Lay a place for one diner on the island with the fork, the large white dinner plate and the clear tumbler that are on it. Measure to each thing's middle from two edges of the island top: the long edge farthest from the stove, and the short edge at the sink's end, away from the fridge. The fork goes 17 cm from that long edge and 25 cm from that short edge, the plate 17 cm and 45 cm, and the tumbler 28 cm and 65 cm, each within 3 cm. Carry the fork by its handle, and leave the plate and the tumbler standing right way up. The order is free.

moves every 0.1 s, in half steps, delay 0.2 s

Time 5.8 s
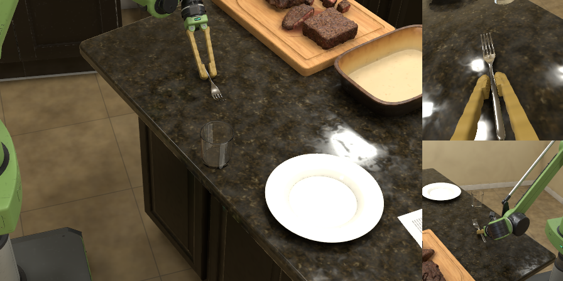C544 R507799627524561425405500470006e397680611

hold
hold
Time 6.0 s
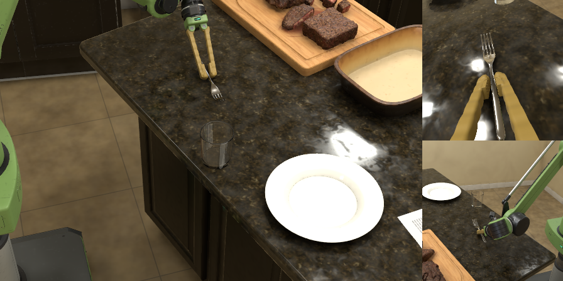C544 R507799627524561425405500470006e397679611

R491474503500488500500
R484452508500472500500
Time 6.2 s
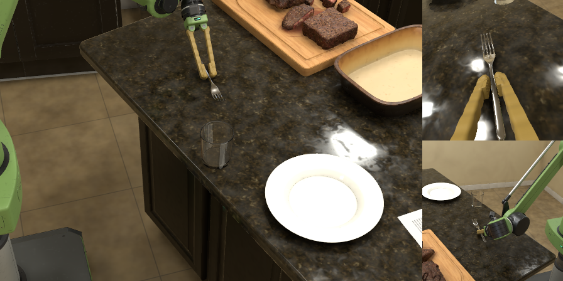C544 R507799627524561425405500470006e397679611

R472442511501456497500
R469450515501446497500
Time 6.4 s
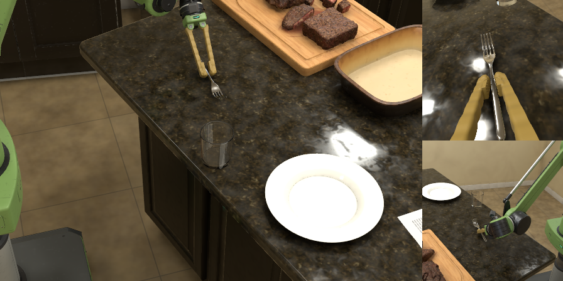C544 R506796628528561426406499465006e395678610

R463462516499440498500
R462474519500436500500
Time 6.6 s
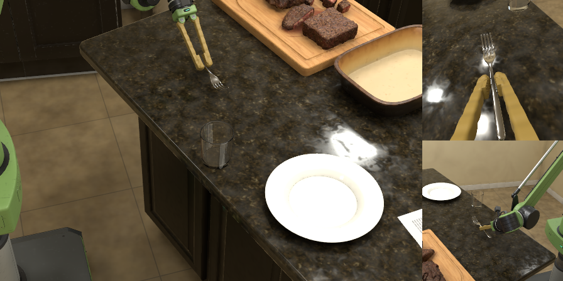C544 R503791629540562432414500449006e386673605

R465484520500436500500
R462488519500436500500
